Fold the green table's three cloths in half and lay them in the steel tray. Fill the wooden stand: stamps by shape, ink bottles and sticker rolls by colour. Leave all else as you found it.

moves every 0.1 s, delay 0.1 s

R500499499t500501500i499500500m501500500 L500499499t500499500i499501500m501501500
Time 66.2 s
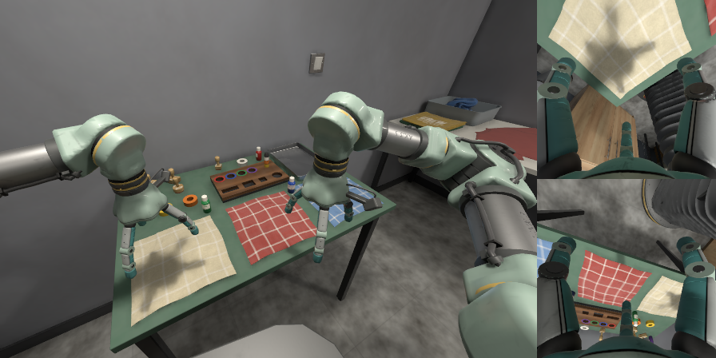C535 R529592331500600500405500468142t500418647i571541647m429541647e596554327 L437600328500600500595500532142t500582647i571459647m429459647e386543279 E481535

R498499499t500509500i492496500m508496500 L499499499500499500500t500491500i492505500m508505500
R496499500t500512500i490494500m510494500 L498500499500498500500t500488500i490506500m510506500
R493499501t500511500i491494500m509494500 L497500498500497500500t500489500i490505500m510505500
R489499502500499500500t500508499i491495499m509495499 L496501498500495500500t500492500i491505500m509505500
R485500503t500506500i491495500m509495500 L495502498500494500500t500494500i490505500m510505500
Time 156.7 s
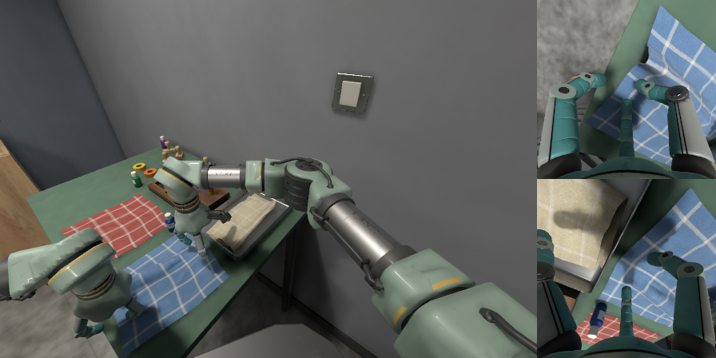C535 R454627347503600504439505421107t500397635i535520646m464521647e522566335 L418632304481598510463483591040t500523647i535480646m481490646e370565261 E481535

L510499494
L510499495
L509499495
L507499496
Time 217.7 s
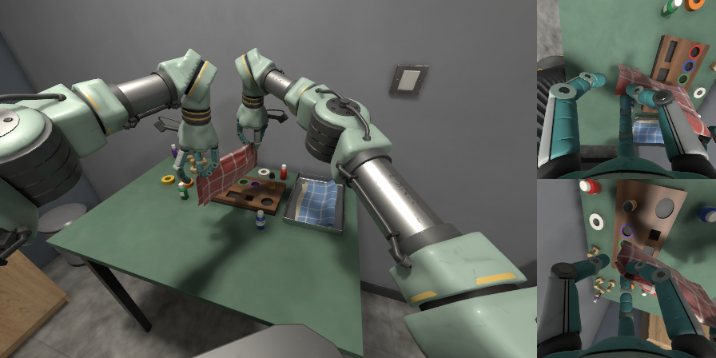C535 R488579408493596527438517423020t500464647i508502646m491504646e531537334 L456579367484598511463484591023t500508646i535480647m492494647e432531298 E481535

B465449519
B463446519
B462445520
B462445519
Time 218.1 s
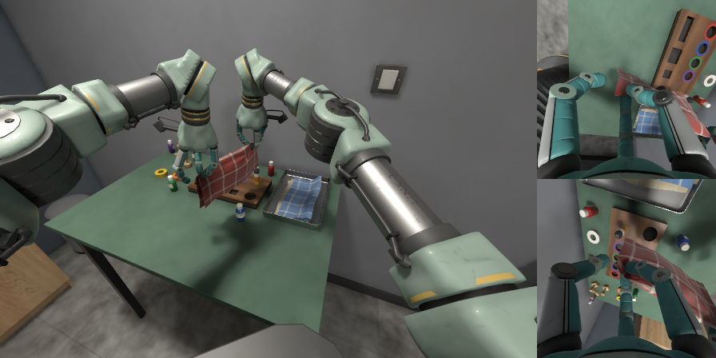C535 R488579408493596526439517423020t500464647i508502646m491504646e530537334 L456580367484598511463484591023t500508646i535480647m492494647e432531298 E481535

B463448519
R500500497 B466451517
B470457515
B475463513
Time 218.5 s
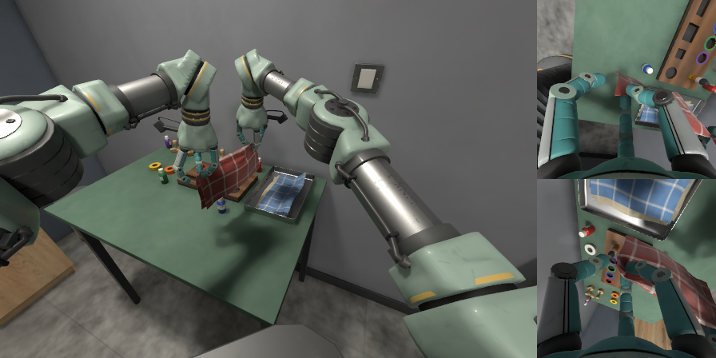C535 R487579408493596527439517423020t500464647i508502646m491504646e527538335 L455579367484598511463484591023t500508646i535480647m492494647e429531300 E481535

B480471511
B485480508
B492489504
R498498497 B498494502
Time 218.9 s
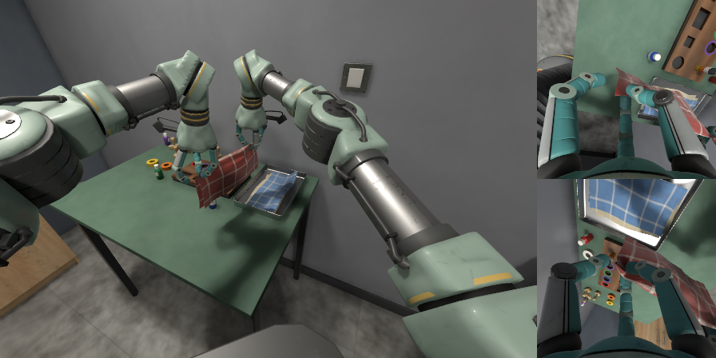C535 R487580408493596527439517423020t500464647i508502646m491504646e528538334 L455579367484598511463484591023t500508646i535480647m492494647e430532299 E481535

B503491504
B507480508
B510468513
B513457517
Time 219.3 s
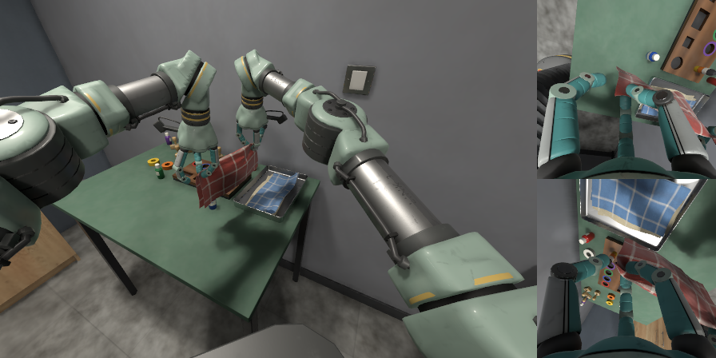C535 R488579408494596527439517423020t500464647i508502646m491504646e531538334 L456580368485598511463484591023t500508646i535480647m492494647e433532299 E481535

B516449520
B518443523
B519440525
B519438525
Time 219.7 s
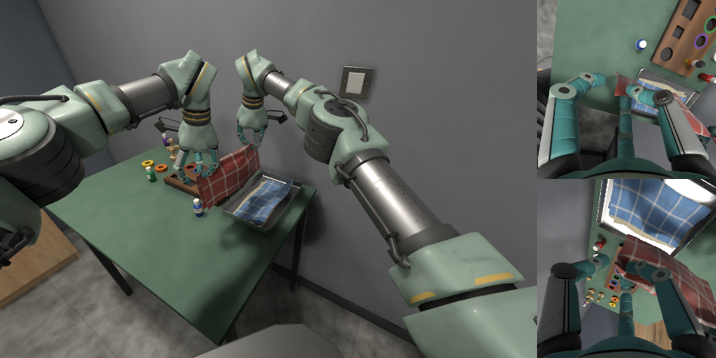C535 R488580408493596526439517423020t500464647i508502646m491504646e529538334 L455580367484598511463484591023t500508646i535480647m492494647e432531299 E481535

B519439524
B519443523
B517448521
B514455518
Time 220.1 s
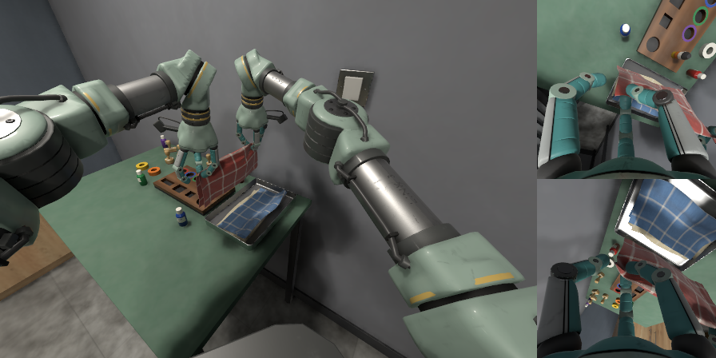C535 R487580408493596526439516423020t500464647i508502646m491504646e529537333 L455580367484598511463484591023t500508646i535480647m492494647e431531298 E481535

B511464515
B508475511
B504487506
hold
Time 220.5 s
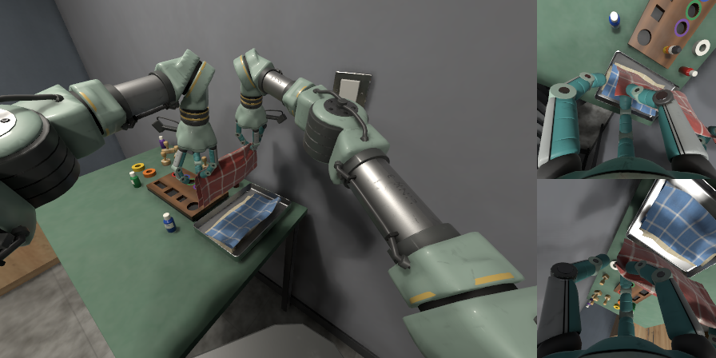C535 R487580407493596526439516423020t500464647i508502646m491504646e528537333 L455580366484598511463484591023t500508646i535480647m492494646e429531297 E481535

hold
L499499497
R503500497
hold
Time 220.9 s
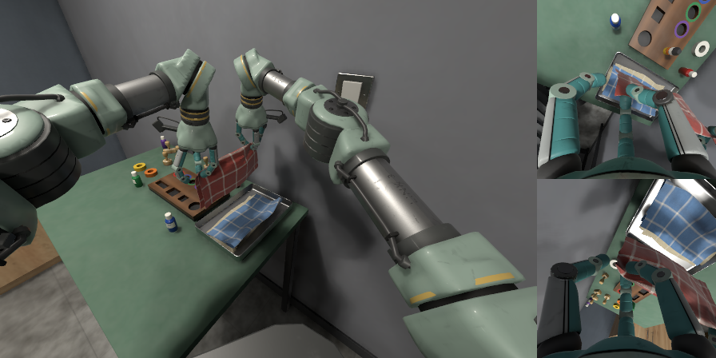C535 R488579408493596527439517423020t500464647i508502646m491504646e530537334 L456579367485598511463484591023t500508646i535480647m492494646e432531299 E481535

hold
R500499497
hold
hold
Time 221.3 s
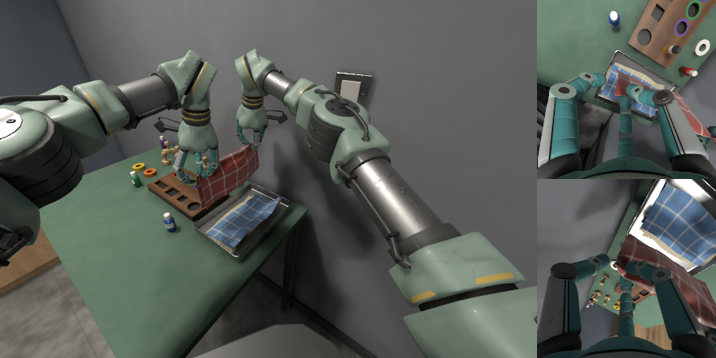C535 R488580408493596526439517423020t500464647i508502646m491504646e530537334 L456580367484598511463484591023t500508646i535480647m492494646e432531298 E481535

hold
hold
hold
hold
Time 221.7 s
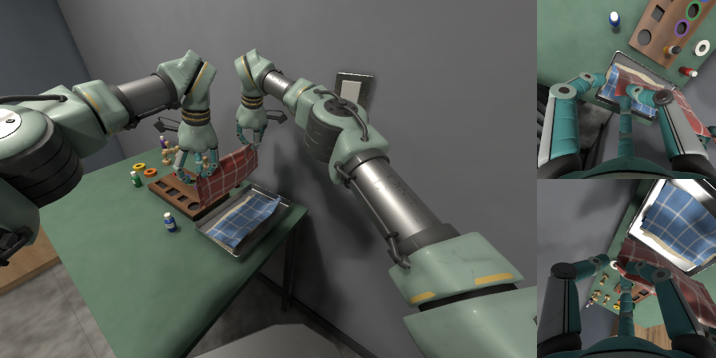C535 R488580408493596526439517423020t500464647i508502646m491504646e529537334 L456580367484598511463484591023t500508646i535480647m492494646e432531299 E481535

hold
hold
hold
hold
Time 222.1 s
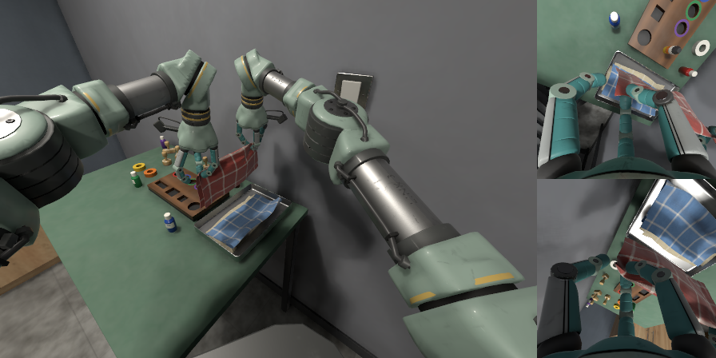C535 R488580408493596526439517423020t500464647i508502646m491504646e529537334 L456580367484598511463484591023t500508646i535480647m492494646e432531299 E481535

hold
hold
hold
hold
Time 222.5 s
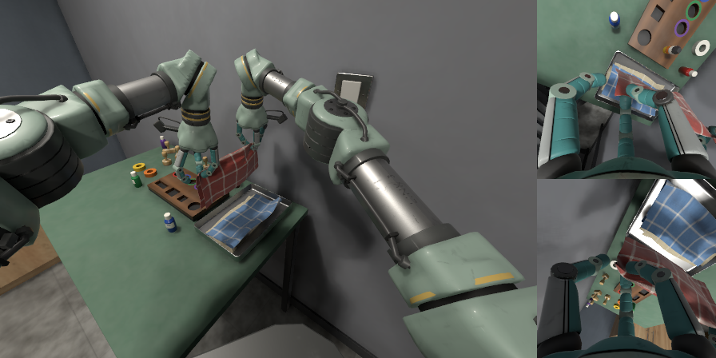C535 R488580408493596526439517423020t500464647i508502646m491504646e529537334 L456580367484598511463484591023t500508646i535480647m492494646e432531299 E481535

hold
hold
hold
hold
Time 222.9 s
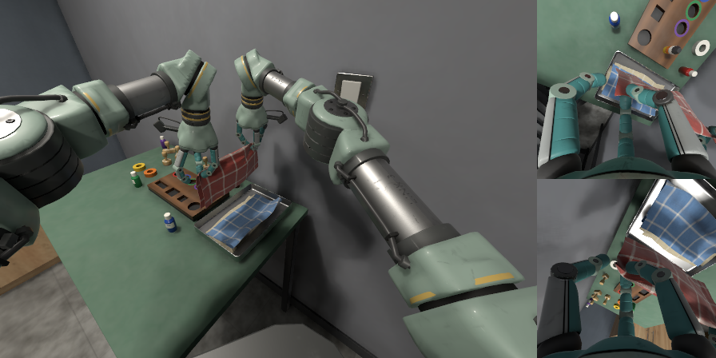C535 R488580408493596526439517423020t500464647i508502646m491504646e529537334 L456580367484598511463484591023t500508646i535480647m492494646e432531299 E481535

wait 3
R499509497 L498508498
R497520497 L496517498
R496528497 L495524498
R496529497 L495525498
R497527497 L496523497
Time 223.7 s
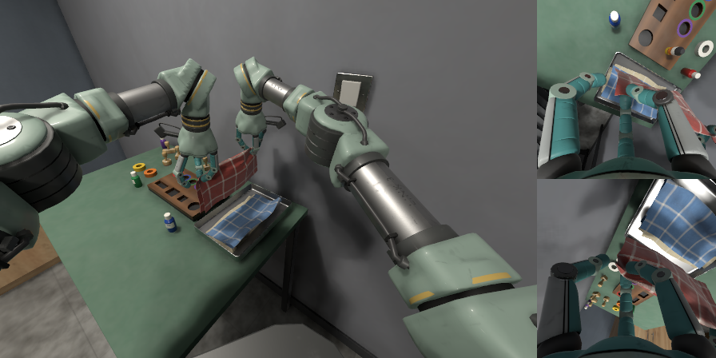C535 R486586408493596526439517423020t500464647i508502646m491504646e531542335 L455585367484598511463484591023t500508646i535480647m492494646e429535299 E481535

R497525496 L497521497
R497523496 L497519497
R498521497 L498519497
R499519497 L498517498
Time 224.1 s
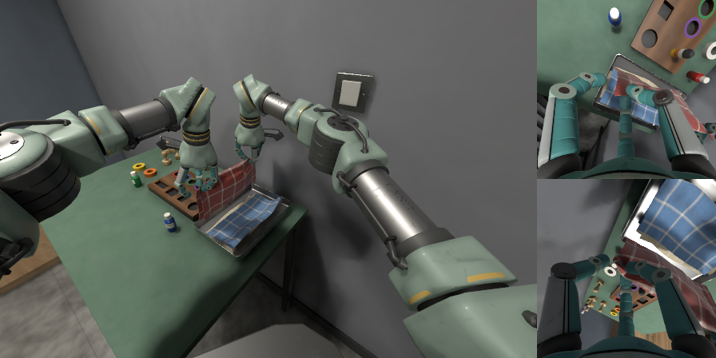C535 R485595408493596527439517423020t500464647i508502646m491504646e533547336 L454593367484598511463484591023t500508646i535480647m492494646e426540300 E481535

R500517497 L499516498
R500514497 L500514498
R500513497499500499500 L500512498
R501511497498500499500 L500510498500500501500
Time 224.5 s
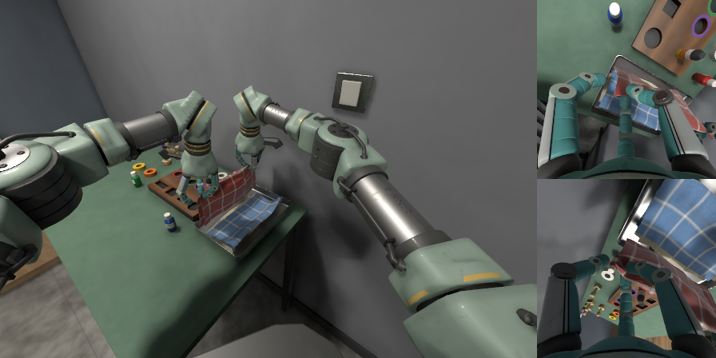C535 R485600407493596526438517423020t500464647i508502646m491504646e534549337 L453598367484598511463484592023t500508646i535480647m492494646e425542300 E481535

R501510497 L501509497
R502508496498500500500 L502509496500500502500
R503508496 L502508496
R504508495499500500500 L503508496
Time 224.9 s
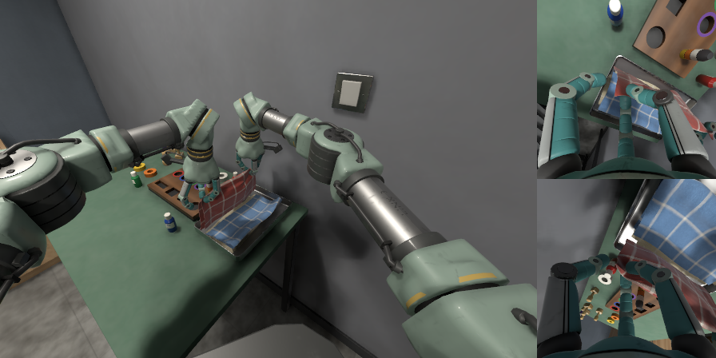C535 R485604407494597524439516423020t500464647i508502646m491504646e533552337 L454602366483598511463484591023t500508646i535480647m492494646e425544300 E481535

R504509495 L503509496
R505509494 L504509495
R505509493 L505510495
R507509493 L506510494
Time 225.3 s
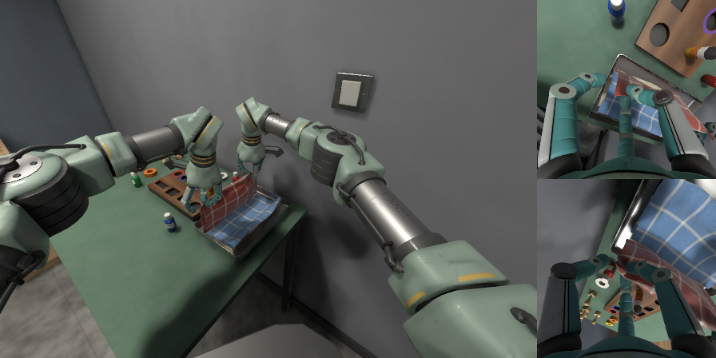C535 R487608406494597523439515422020t500464647i508502646m491504646e537554338 L455605365482598511463483591023t500508646i535480647m492494646e425547301 E481535

R507509493 L506511493
R508510492 L507511492
R509511491 L508512492
R510512490 L509514491
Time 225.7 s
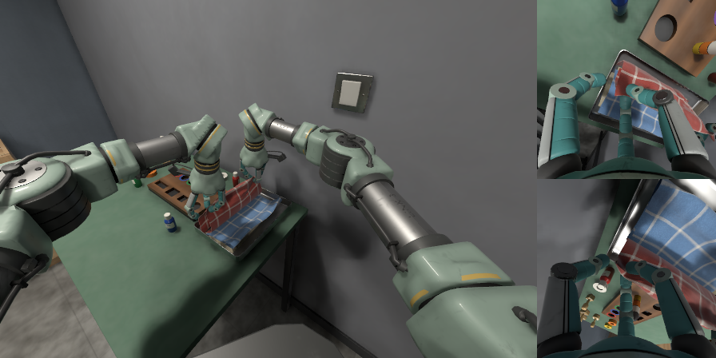C535 R489612404494597524439515422020t500464647i508502646m491504646e542556339 L457610364482598511463483591023t500508646i535480647m492494646e424549301 E481535

R511512490 L511515490
R512513489 L512515489
R512513489 L512514489
R512511489 L511513489
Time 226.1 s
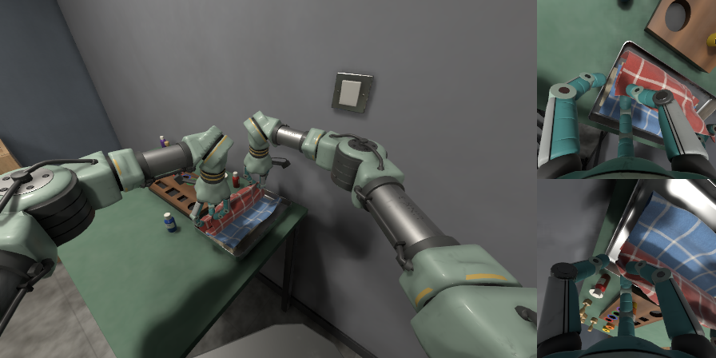C535 R492616402494597524439515422020t500464647i508502646m491504646e547558339 L460614361482598511463483591023t500508646i535480647m492494646e424552301 E481535

R511509489 L511511490
R510508490 L510509490
R510507491 L510508491
R509506491 L509507491
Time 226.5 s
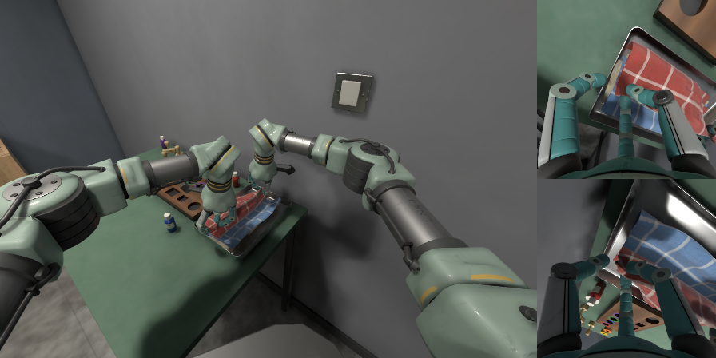C535 R496620399494597524439515422020t500464647i508502646m491504646e555561339 L465619358482598511463483591023t500508646i535480647m492494646e425555302 E481535

R509505491 L509507491
R509505491 L508506491
R509504492 L508506492
R509503493 L508504492
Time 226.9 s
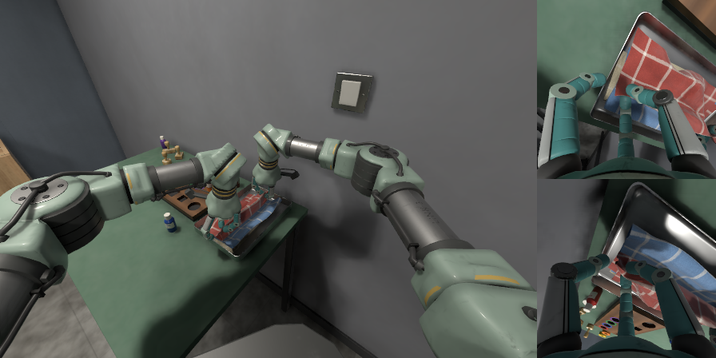C535 R499623396494597524439515422020t500464647i508502646m491504646e559562339 L467621356482598511463483591023t500508646i535480647m492494646e426556302 E481535

R508502493 L508504492
R507502493 L507503493
R507501493 L506502493
R504500494 L504501495
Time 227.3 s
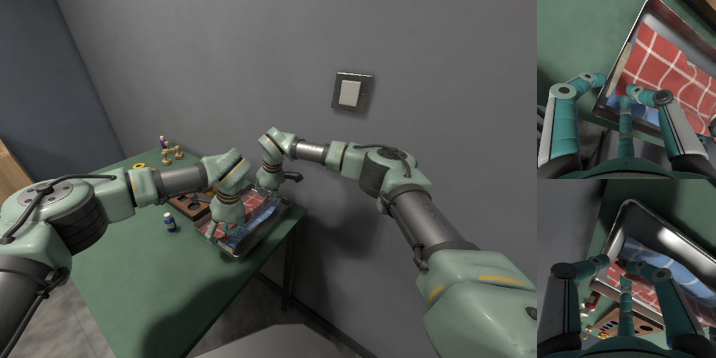C535 R502624394494597524439515422020t500464647i508502646m491504646e563563338 L470623353482598511463483591023t500508646i535480647m492494646e427558302 E481535

L502500496
hold
hold
hold
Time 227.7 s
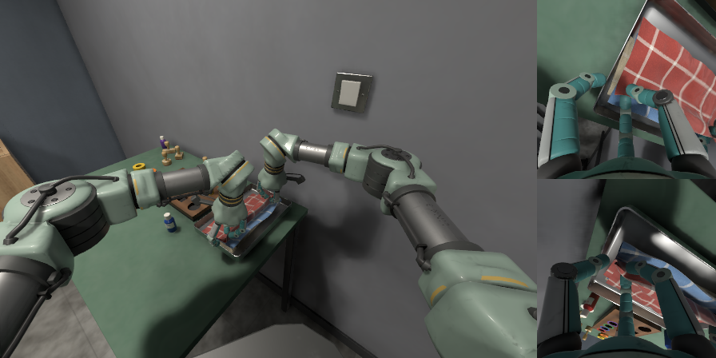C535 R503624393494597523439515422020t500464647i508502646m491504646e564563338 L471624353482598511463483591023t500508646i535480647m492494646e427558302 E481535

hold
hold
R499498500
R499497501
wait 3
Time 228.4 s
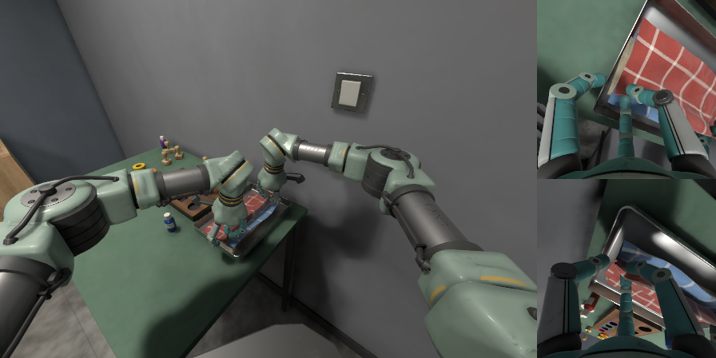C535 R503624394494597523439515422020t500464647i508502646m491504646e564563338 L471624353482598511463483591023t500508646i535480647m492494646e427558302 E481535

R500498498t500506500i501503499m499502499 L500498498t500502499i494503500m498501499
R501498497t500503500i524517500m477515500 L501498497t500522500i488507500m482492500
R502498497t500497500i532522498m468520498 L502498497t500533499i496502500m471486499
R502499497t500494500i525516499m475515499 L502498497t500531500i505497500m472485500
R502499497i510505500m490505500 L502499497t500516500m485491500
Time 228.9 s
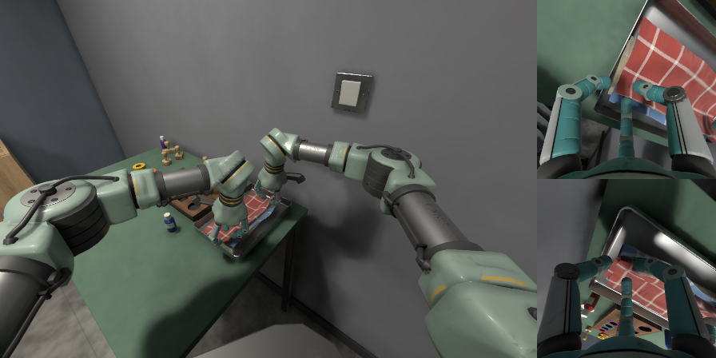C535 R503624394494597523439515422054t500465647i530518646m470518646e565563338 L472624352482598511463483591048t500533646i528484647m474485646e427558303 E481535

R502499497i500499501m500499501 L502499497t500504500
R502498497i497498501m503498501 L502499497
R502498497 Lt500499500
R501498497 L501498497
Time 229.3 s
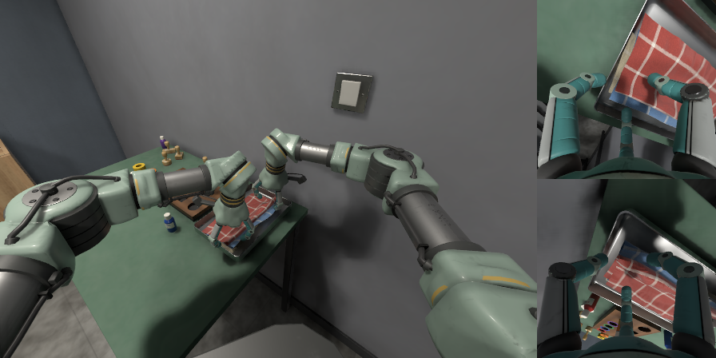C535 R504624393494597523439515422062t500462647i534520646m466520646e565563338 L472624352482598511463483591067t500542646i535479647m464479646e427558303 E481535

R501498497 L502498497
R501498496 L502498497
R502498496 L502498497
R502496497 L502497497
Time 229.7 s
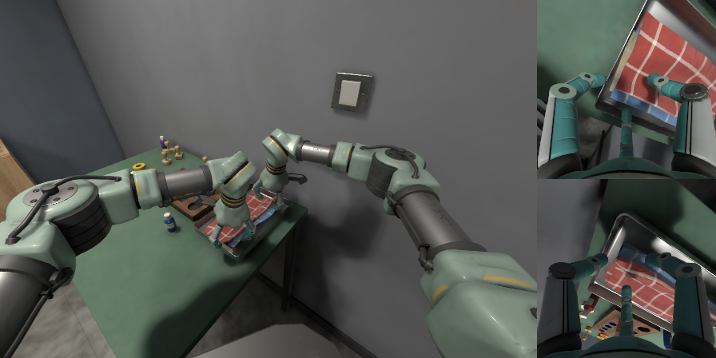C535 R505624392494597523439515422060t500462647i533519646m467519646e566562338 L473624351482598511463483591066t500541646i536479647m464479646e428558303 E481535

R502494497 L502494496
R502489497 L502489496e501499500
R502485497 L502485497
R502481497 L501481498
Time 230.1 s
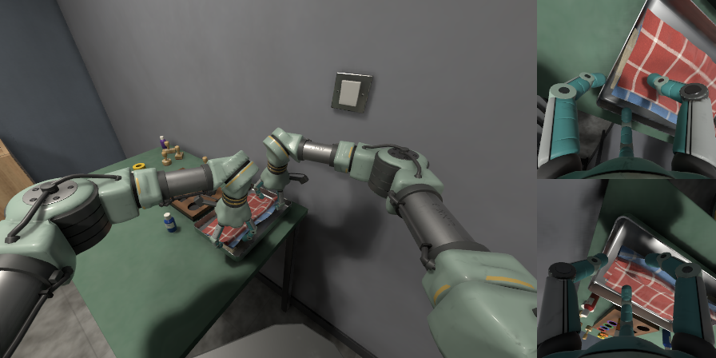C535 R506622392494597524439515422060t500462647i533519646m467519646e568561338 L474622350482598511463483592066t500541646i536479647m464479646e428557303 E481535

R501479497 L500479498
R499476497 L499477498
R498474498 L498475498
R496470498 L496470498
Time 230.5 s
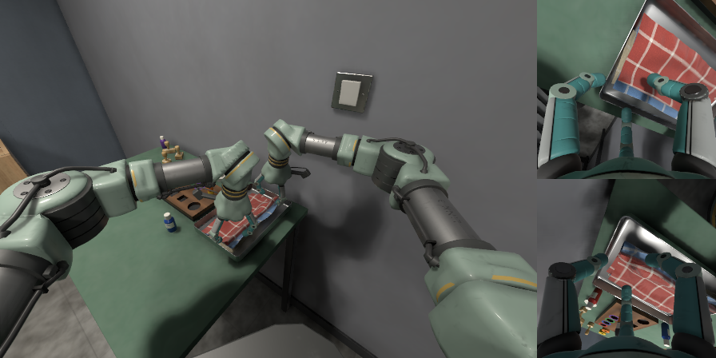C535 R506616392494597524439515422060t500462647i533519646m467519646e568558337 L474616350482598511463483591066t500541646i536479647m464479646e428553302 E481535

R494467498 L495467499
R492463497 L493463499
R490459497 L492460499
R489456497 L490456499
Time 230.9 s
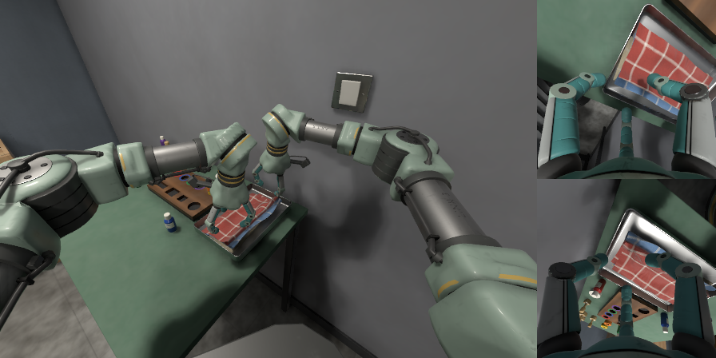C535 R504605391494597524439515422060t500462647i533519646m467519646e566550337 L473604350482598511463483591066t500541646i536479647m464479646e427544301 E481535

R488456497 L490456499
R491467498 L492467499
hold
R498493498
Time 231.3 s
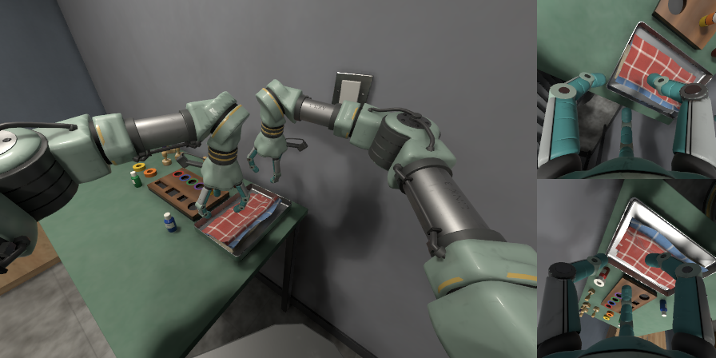C535 R501592391494597524439515422060t500462647i533519646m467519646e562543337 L470592351483598511463483591066t500541646i536479647m464479646e426536299 E481535

hold
hold
hold
R491514507501500500500t500503500i498498500m503498500
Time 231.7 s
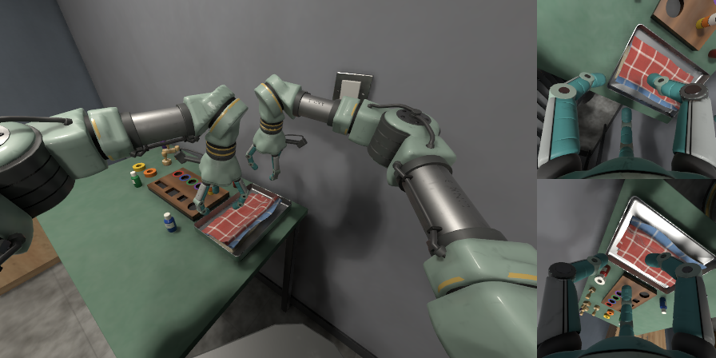C535 R501592391494597523439515422060t500462647i533519646m467519646e562543337 L470591351482598511463483591066t500541646i536479647m464479646e426536299 E481535

R483530516502500501500t500511497i487492496m514492496
R477543522503500501500t500503499i497498499m504498499
R476544523504500502500t500512497i486492496m514492496
R479541521504500502500t500496501i505503502m494503502
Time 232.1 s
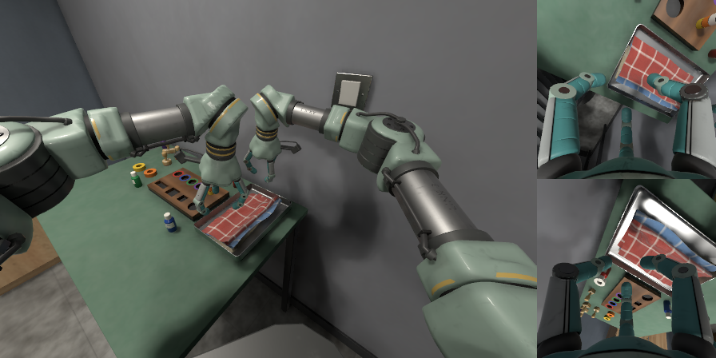C535 R496599396493597525439515423043t500469645i526515644m475514644e557548338 L470591351482598511463483591066t500541646i536479647m464479646e426536299 E481535

R482537517504500502500 L500498498
R486532512504500502500t500493502
R490527507504500502500
R495523503
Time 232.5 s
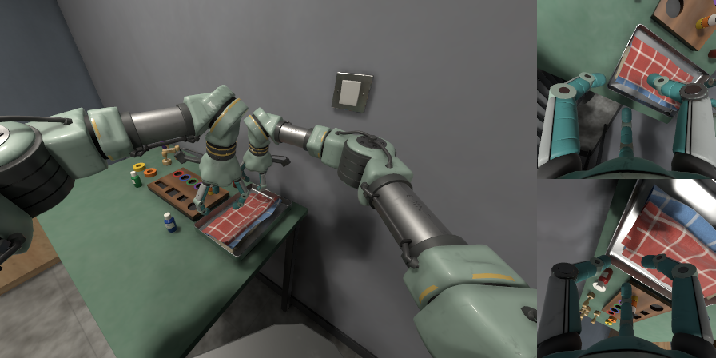C535 R490613402491595528438517423051t500466646i529517646m471517646e549557339 L470591351482598511463483591066t500541646i536479647m464479646e426535299 E481535

R498520500
R499518499
R500516498
R501514498
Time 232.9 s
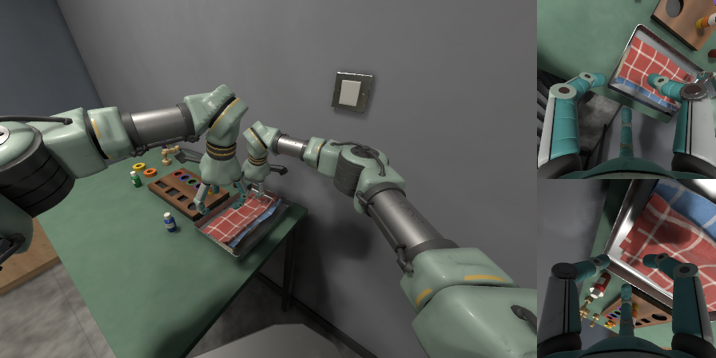C535 R489621404490595531438518424054t500465647i530517646m470517646e549563339 L470591351482598511463483591066t500541646i536479647m464479646e426535299 E481535

R501512497
R502509497
R502506497
hold
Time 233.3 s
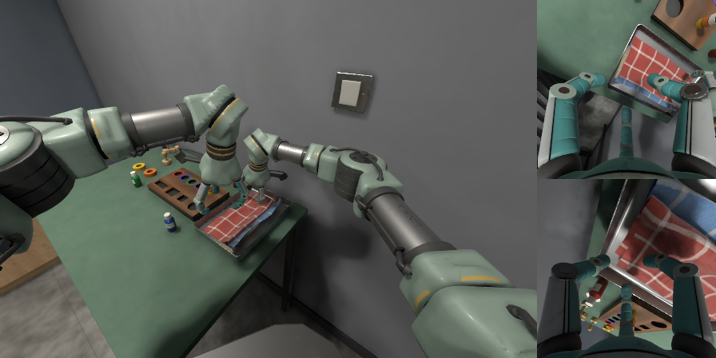C535 R489626403490595531438518424054t500465647i530517646m470517646e549566339 L470591351482598511463483591066t500541646i536479647m464479646e426535299 E481535

hold
R500499498
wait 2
R500499498
R500500498
R501501498
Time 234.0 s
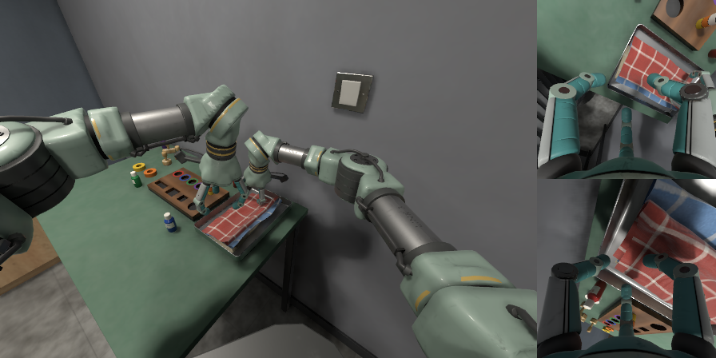C535 R490627403490595531438518424054t500465647i530517646m470517646e550566339 L470591351482598511463483591066t500541646i536479647m464479646e426536299 E481535

R503500497
R504499497
R505498497
R504498497
